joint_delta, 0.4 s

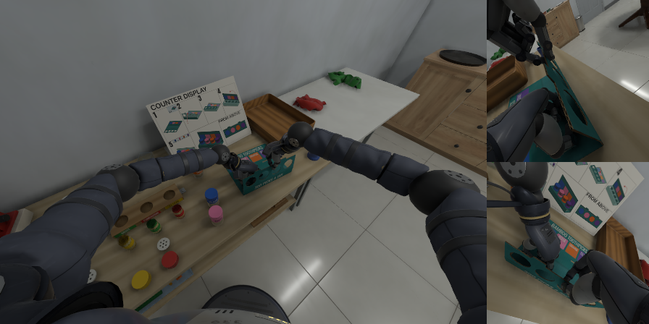R joints 71 24 -85 82 62 -59 24, 589 -38 104, -13 -11 -99, 78 60 -17, 0, tips 15 43 122, 17 54 123, 6 45 63, -10 43 56, -22 42 51. L joints 57 26 -82 69 88 -39 -21, 568 43 -2, -14 -10 -98, -57 82 0, 6, tips 17 -32 106, 18 -63 108, 6 -43 74, -10 -40 66, -21 -39 59. Torso joints 749. Base. Camera 125 11 657, 64 10 -76, 15 -99 0

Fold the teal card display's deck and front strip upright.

R486521495528487505510500t503523489i505478488m500500500r500500500l501499501 L504506500511496493510515t500510502i499492501m500500500r500500500l500500500 B500500500
